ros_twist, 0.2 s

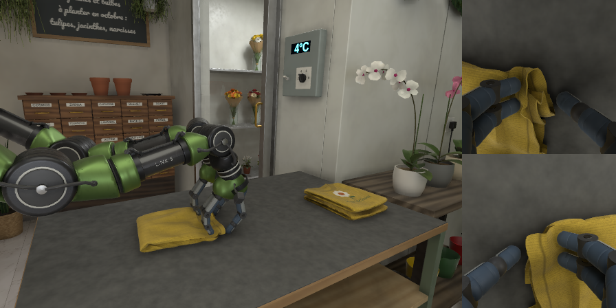R 756 -38 823, -23 4 -97, -97 -6 23, 36, tips 0 -27 145, 12 26 146, -12 26 146. L 750 83 823, -23 -6 -97, 97 6 -23, 35, tips 0 26 145, 12 -26 146, -12 -26 147. Base. Camera 571 -671 1166, 31 93 -22, 95 -32 1

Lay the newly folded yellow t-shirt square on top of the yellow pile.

right_twist: {linear: {x: -0.002, y: 0.000, z: -0.001}, angular: {x: -0.02, y: 0.06, z: 0.00}}
right_gripper: {position: 0.034}
right_thumb: {thumb_x: 0.000, thumb_y: 0.013, thumb_z: 0.003}
right_index: {index_x: 0.000, index_y: -0.014, index_z: 0.000}
right_middle: {middle_x: 0.000, middle_y: -0.013, middle_z: 0.001}
left_twist: {linear: {x: -0.004, y: 0.000, z: -0.002}, angular: {x: -0.02, y: 0.06, z: 0.00}}
left_gripper: {position: 0.034}
left_thumb: {thumb_x: 0.000, thumb_y: -0.013, thumb_z: 0.000}
left_index: {index_x: 0.000, index_y: 0.013, index_z: -0.002}
left_middle: {middle_x: 0.000, middle_y: 0.012, middle_z: 0.001}
cmd_vel: {linear: {x: 0.000, y: 0.000}, angular: {z: 0.00}}
